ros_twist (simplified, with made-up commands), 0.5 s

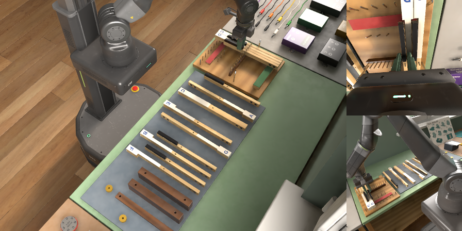R 462 350 73, 4 0 -100, -1 100 0, 15. Base. Camera 918 -766 1258, -33 45 -83, 81 59 -1

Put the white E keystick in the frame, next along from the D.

twist: {linear: {x: 0.012, y: -0.054, z: 0.077}, angular: {x: 0.00, y: 0.00, z: -0.22}}
gripper: {position: 0.015}
cmd_vel: {linear: {x: 0.000, y: 0.000}, angular: {z: 0.000}}
